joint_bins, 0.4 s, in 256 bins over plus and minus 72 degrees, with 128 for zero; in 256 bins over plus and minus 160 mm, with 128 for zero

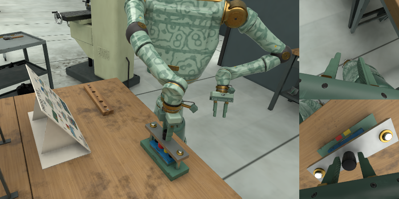R joints 79 -12 -118 41 121 -76 139, 498 44 135, 2 -1 -100, 89 45 1, 40. L joints -12 64 -65 132 4 -82 -61, 171 280 65, 46 8 -88, 17 -99 -1, 39. Torso joints 511. Base. Camera 1174 89 699, -84 -16 -52, -23 97 8

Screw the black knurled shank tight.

135 133 130 139 130 126 135 93 128 128 128 128 128 128 128 90 128 128 128 128
